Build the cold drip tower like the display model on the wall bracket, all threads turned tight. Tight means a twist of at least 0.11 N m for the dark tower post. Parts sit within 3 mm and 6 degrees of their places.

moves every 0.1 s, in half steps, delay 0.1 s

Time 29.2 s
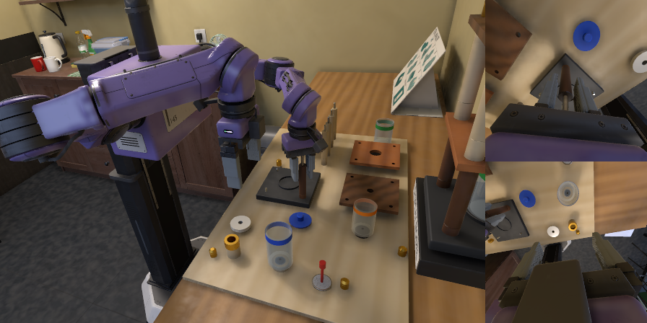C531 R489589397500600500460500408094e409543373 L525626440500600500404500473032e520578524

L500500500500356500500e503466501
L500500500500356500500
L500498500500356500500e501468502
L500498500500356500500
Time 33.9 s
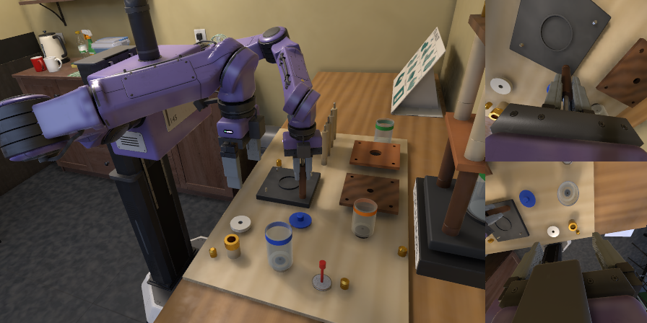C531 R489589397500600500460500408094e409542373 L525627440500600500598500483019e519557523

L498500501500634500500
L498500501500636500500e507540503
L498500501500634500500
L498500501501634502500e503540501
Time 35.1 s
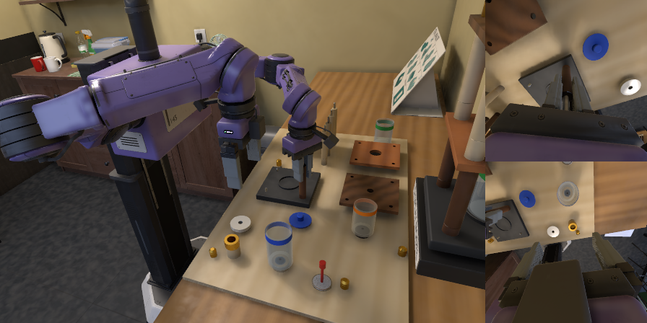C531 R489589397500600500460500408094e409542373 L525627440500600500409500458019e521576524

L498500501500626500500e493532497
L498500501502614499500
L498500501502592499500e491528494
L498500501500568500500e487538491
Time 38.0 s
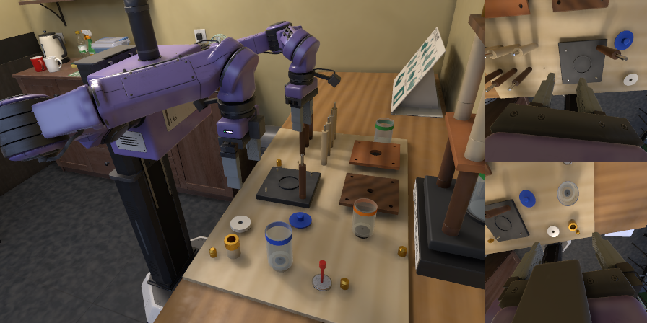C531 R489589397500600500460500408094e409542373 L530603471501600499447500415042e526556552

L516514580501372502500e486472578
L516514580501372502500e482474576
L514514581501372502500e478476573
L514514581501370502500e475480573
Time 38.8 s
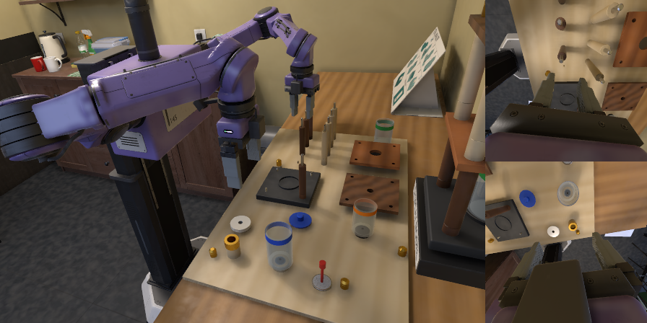C531 R489589398500600500460500408094e409542373 L535608500500600499587500451042e518548581

L506506536503438501500
L502502518
L500502504501490502500
L500500500500498500500
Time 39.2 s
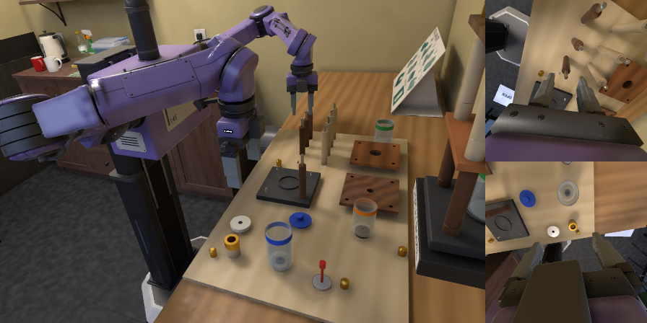C531 R489589398500600500460500408094e409542373 L536609506500600500599500485042e515547587

hold
hold
L501524502
L501552502
L499582503
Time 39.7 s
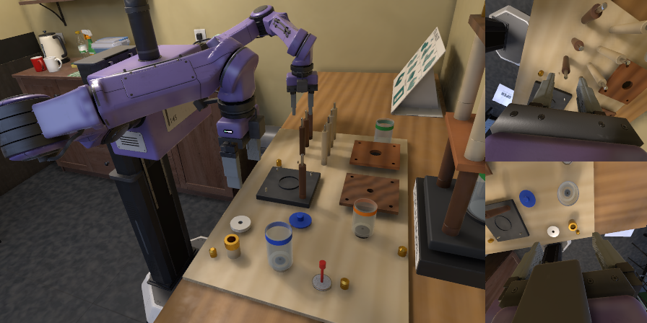C531 R489589397500600500460500408094e409542373 L536611506500600500599500485042e515549587

L500592500e514538496
L498590501e513538494
L500574500e512534492
L500546500
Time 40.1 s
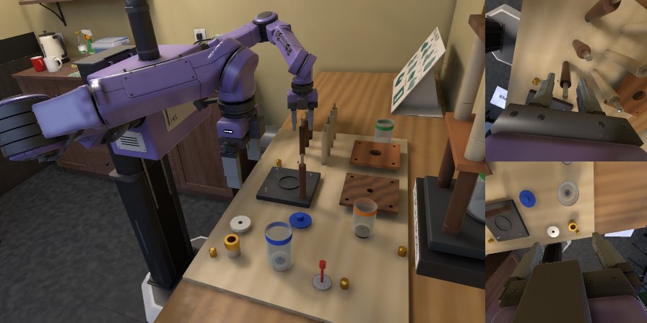C531 R489589397500600500460500408094e409542373 L536625507499600500599501485042e517553586

hold
hold
hold
L498498501499500498460
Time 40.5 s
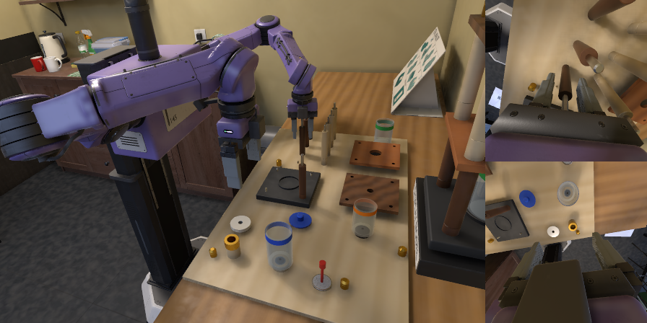C531 R489589397500600500460500408094e409542373 L536631507500600500599500485042e518556586

L500500500500500500460
L500500500500500500460
L500500500
L500496500500496500500
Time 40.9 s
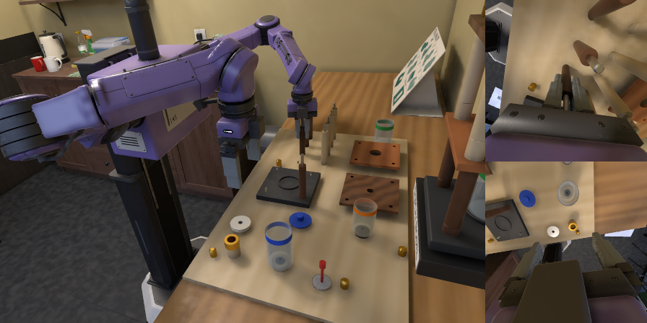C531 R489589397500600500460500408094e409542373 L536631507500600500599500485019e518556586

L500478500500478500500
L497458495500454500500
L480448472500422500500
L460452445500396500500e506446449
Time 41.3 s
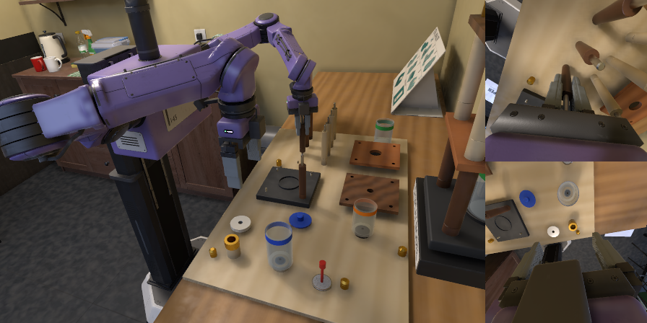C531 R489589398500600500460500408094e409542373 L536627506500600499600500503019e517554586

L443466418502380499500e512440419
L434480404500374500500
L430488398500372500500
L429490396497372499500e489430382
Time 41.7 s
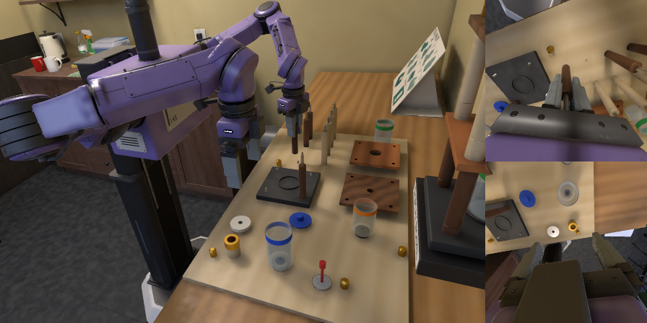C531 R489589397500600500460500408094e409542373 L526621491501600501572499570019e519543574

L428490394497374499500e478434376
L428490394497374499500e464440376
L428488394497374499500e451442375
L428490394497372499500e438448376
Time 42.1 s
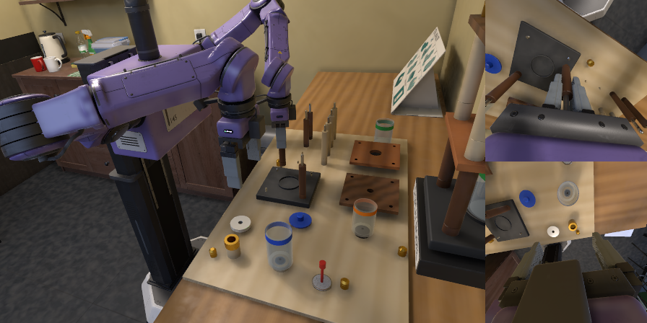C531 R489589398500600500460500408094e409542373 L514619472501600501501499600019e516530551

L430492398497372499500e424452380
L435500406497378499500e397448379
L454514432497398499500e392456398
L475526461497424499500e407468424
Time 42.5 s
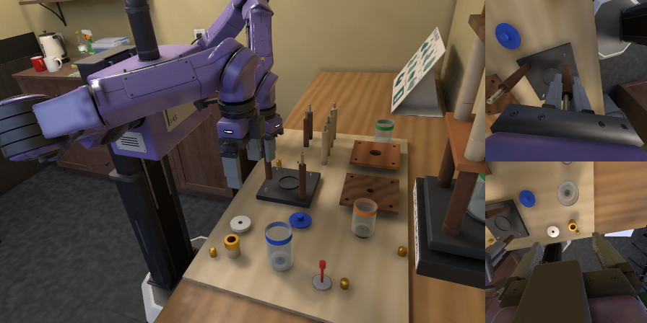C531 R489589397500600500460500408094e409542373 L501619455501600501430500572019e502521528

L493522485497456499500
L502512496497480499500
hold
L500500500
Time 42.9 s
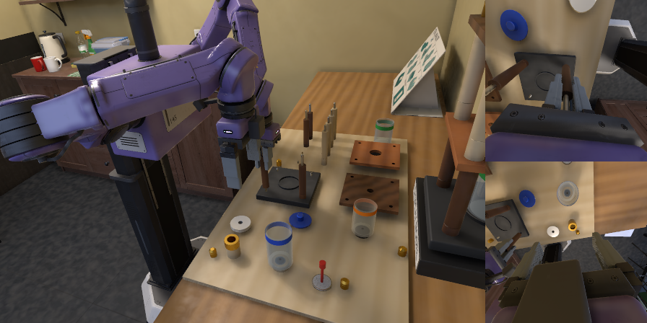C531 R489589397500600500460500408094e409542373 L500622451501600500414501550019e490517518

hold
hold
hold
hold
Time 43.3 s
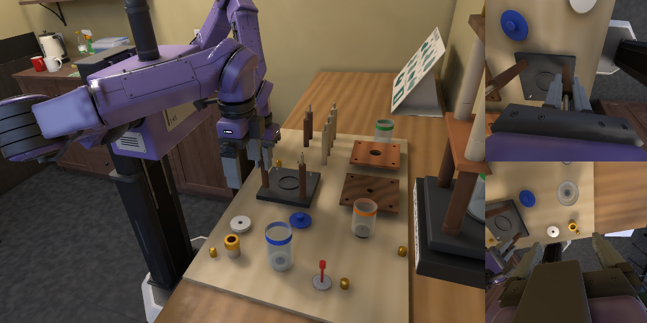C531 R489589397500600500460500408094e409542373 L500622451501600500414501550019e490517518

hold
L498504501
L498508501
L498512501
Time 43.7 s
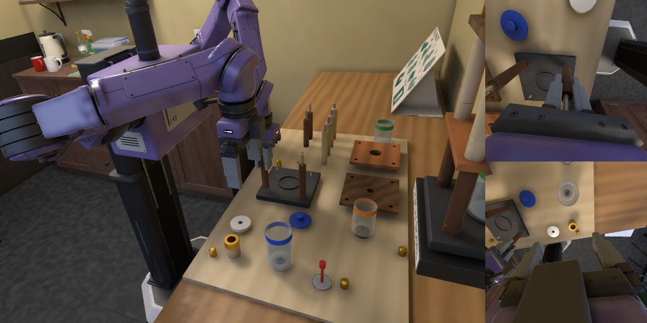C531 R489589397500600500460500408094e409542373 L500623451501600500414501550019e490517518

L500512500
L500512500
L500512500
L500510500
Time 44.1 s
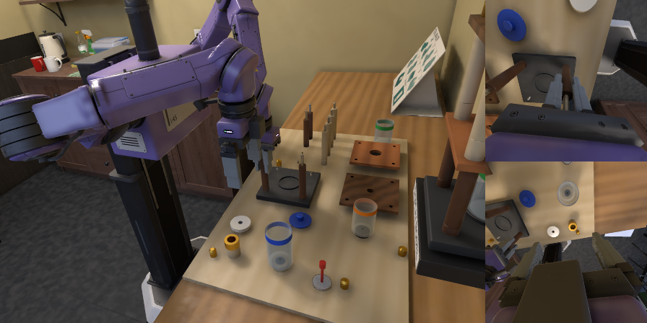C531 R489589397500600500460500408094e409542373 L499625451501600500414501551019e490518517

hold
L498502501
hold
hold
L498502501500550500500
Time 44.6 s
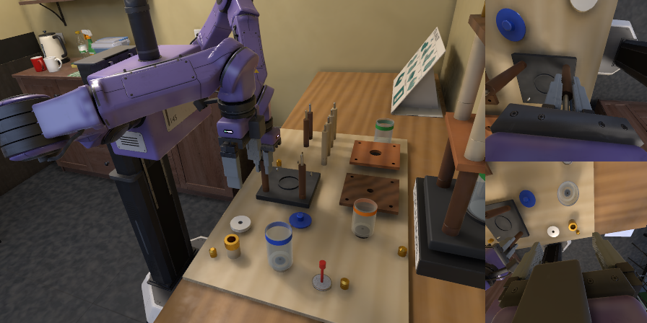C531 R489589397500600500460500408094e409542373 L500625451501600500414501551019e491518516

L499502503501600502500e552524522
L499502503499636503500
L499502503499644503500e571544530
L498502501501644502500
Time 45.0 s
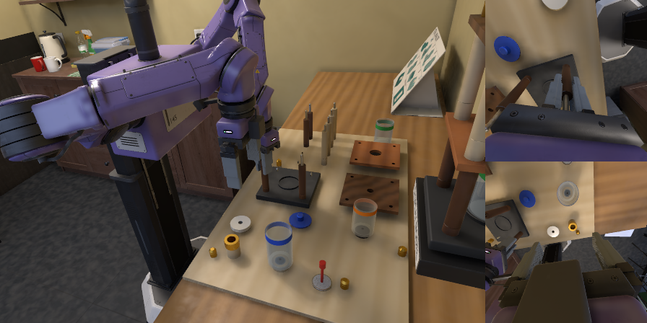C531 R489589397500600500460500408094e409542373 L500625451501600500447500585019e497521519

L498502501501644502500e564554526
L500502500501644502500
L500502500501646502500e558562525
L500502500501646502500
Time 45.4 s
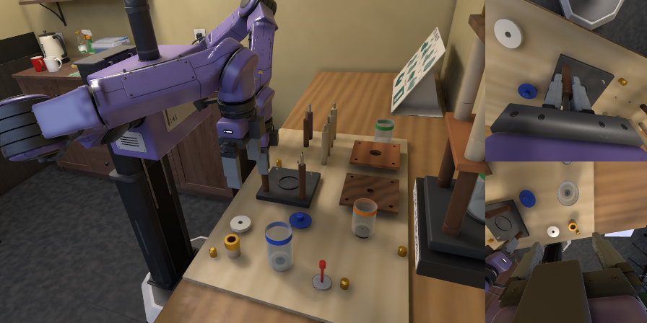C531 R489589397500600500460500408094e409542373 L500625451501600500533500594019e508529524

L500502500501644502500e545564519
L500502500501644502500
L500502500501644502500e535564513
L500502500501644502500
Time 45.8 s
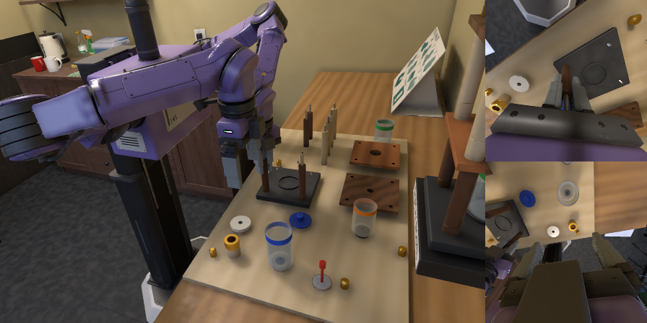C531 R489589398500600500460500408094e409542373 L500626451500600500594500533019e516540528

L499502498500644500500e526562512
L497502499500644500500
L497502499500646500500e520560509
L497502499500646500500
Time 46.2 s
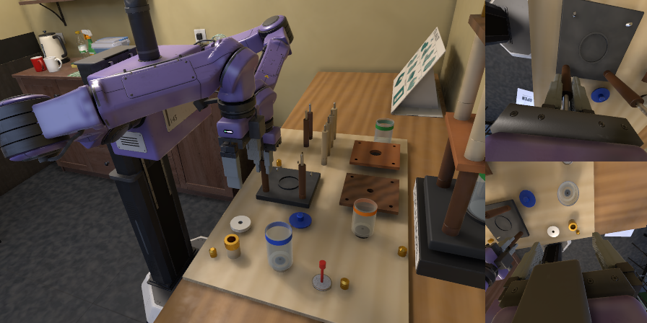C531 R489589398500600500460500408094e409542373 L500626451500600500585500447019e520550530

L497502499501644502500e515560509
L497502499501644502500
L497502499501644502500e510562508
L497502499501646502500
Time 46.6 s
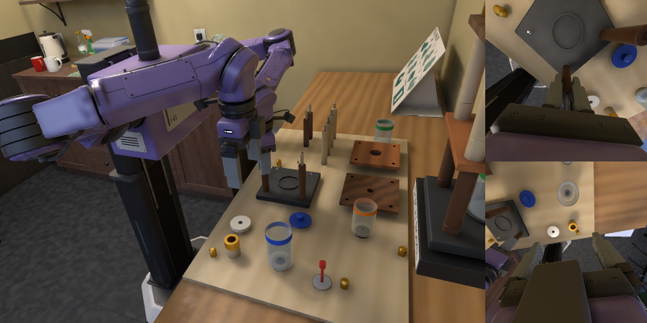C531 R489589397500600500460500408094e409542373 L500626451501600500511500401019e523560531

L496502500501644502500e505560504
L496502500501644502500
L497502502501644502500e500558504
L497502502501646502500
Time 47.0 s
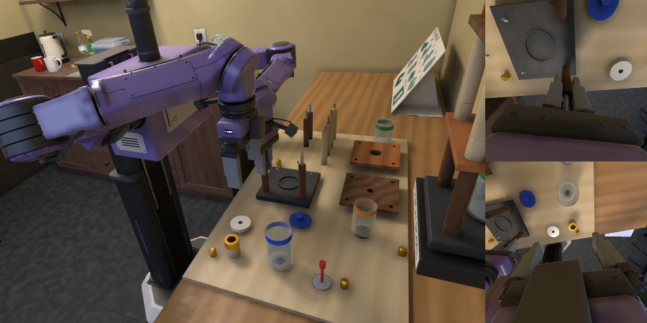C531 R489589397500600500460500408094e409543373 L500626451501600500429501430019e524570532

L497502502501646502500e494556499
L498502501501644502500e493558500
L498502501500636500500
L498502501500594500500
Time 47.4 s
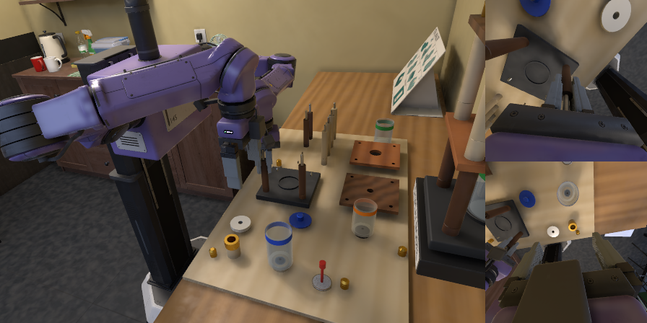C531 R489589397500600500460500408094e409542373 L500626451500600500401500513019e523579531

L498502501500548500500
hold
hold
hold
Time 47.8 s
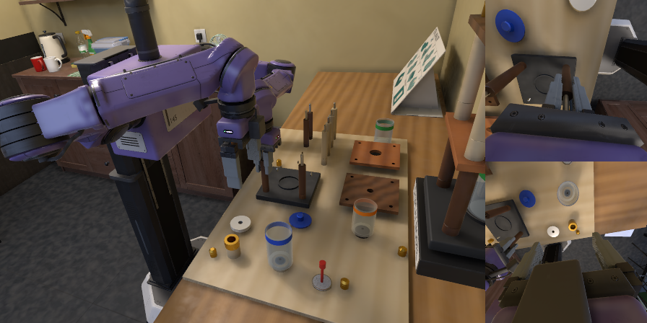C531 R489589397500600500460500408094e409542373 L500626451501600500415500552019e522583531

L500500500
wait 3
L500500500500500500513
L498502501498492501500
L498502501499450503500
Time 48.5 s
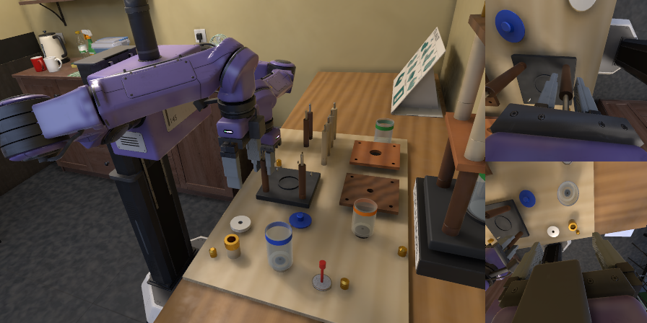C531 R489589397500600500460500408094e409542373 L500626451500600500415500552032e522583531

L501502502501402502500e507466503
L503500501500368500500
L500500500500358500500e507452503
L500498500500356500500e505454504
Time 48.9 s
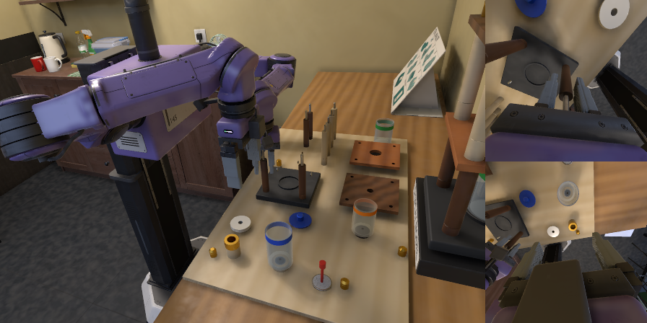C531 R489589397500600500460500408094e409542373 L500626451500600500400500495032e523578532

L500498500500356500500
L500498500500356500500e501448502
L500500500500358500500
L498500501501358502500e496450498
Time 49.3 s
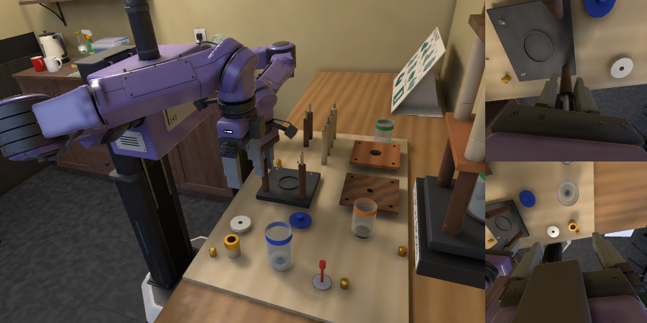C531 R489589397500600500460500408094e409542373 L500626451500600499442499418032e524568532

L500498500500358500500e493450493
L500500500502356499500
L500500500502356499500e488444493
L501500502501356502500e488446496
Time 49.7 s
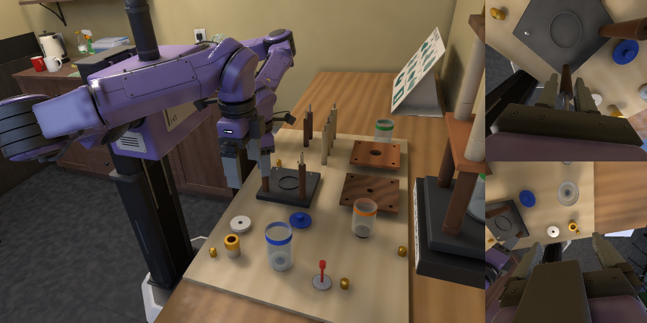C531 R489589397500600500460500408094e409542373 L500626451500600500528500404032e523559531

L500498500501358502500e486452492
L500498500500358500500
L500500500500356500500e479446490
L500500500500356500500
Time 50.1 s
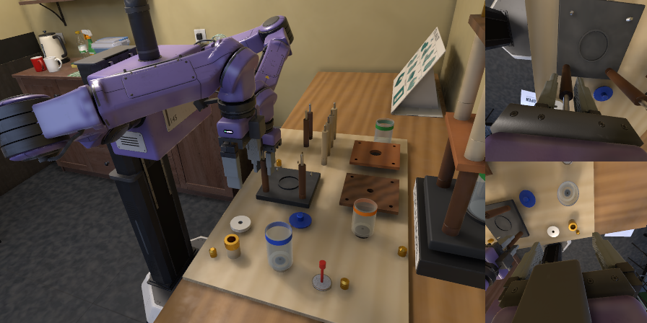C531 R489589397500600500460500408094e409542373 L500626451500600500592500462032e520549530

L498500501500356500500e474448488
L501498502500358500500
L499500503501358502500e464448485
L500498500500358500500e460446483
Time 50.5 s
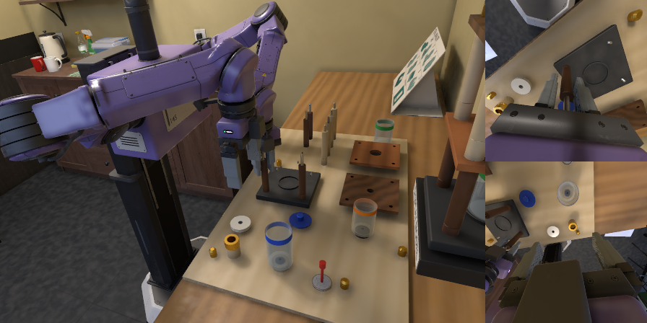C531 R489589397500600500460500408094e409542373 L500626451500600500587500549032e515539527

L500500500500356500500
L500498500500356500500e450448477
L500500500500356500500
L500498500500358500500e444456476
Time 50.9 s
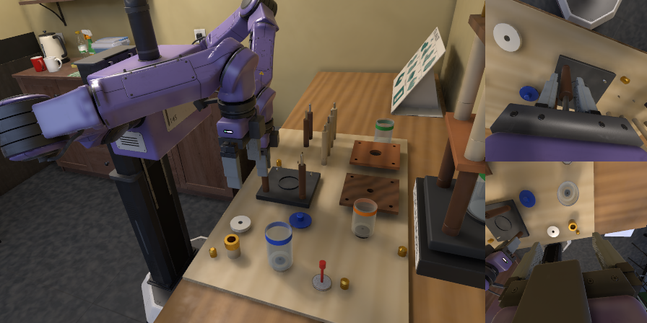C531 R489589397500600500460500408094e409542373 L500626451500600500516500599032e507529524

L500498500500358500500
L500500500500358500500e441464474
L501500502500364500500
L500500500500406500500
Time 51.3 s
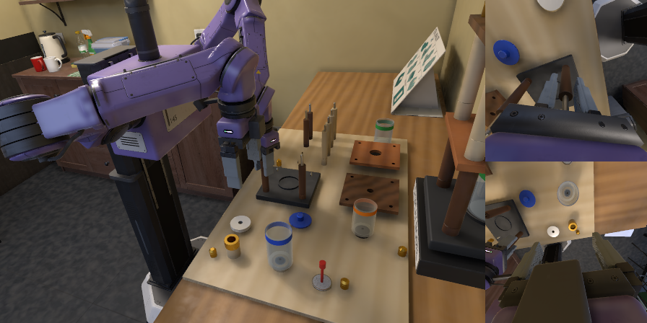C531 R489589397500600500460500408094e409542373 L500626451500600500433500574032e496521519

hold
L500500500
hold
hold
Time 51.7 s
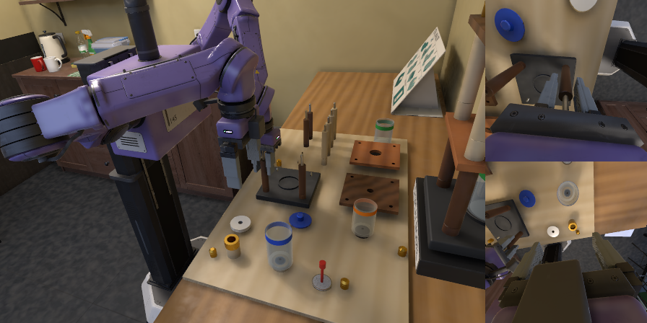C531 R489589397500600500460500408094e409542373 L500626451500600500414500550032e490518516

L500498500500500500468
L500496500500508500500
L501498502500550500500e527512513
L501498502500598500500
